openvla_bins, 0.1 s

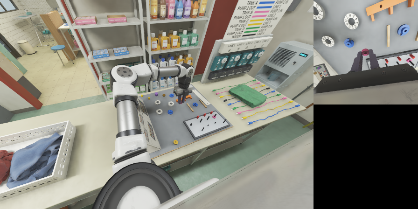R 170 -21 726, 3 76 65, 94 -24 24, 20. Base. Camera 630, 0 -68 -73

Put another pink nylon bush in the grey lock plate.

145 135 123 123 134 132 26 128 128 128
